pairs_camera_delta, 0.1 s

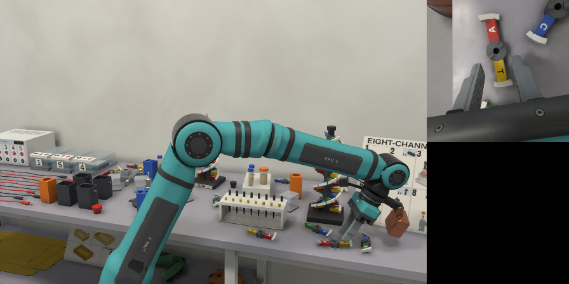R 387 271 1130, -46 85 26, 10 -24 97, 36. Base. Camera 590, -1 -97 -25

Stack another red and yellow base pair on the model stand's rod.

position x=+0 y=+19 z=+5 rotation rx=-0.1 ry=+0.0 rz=+0.0 | base forward=+0 left=+0 turn_left=+0.0
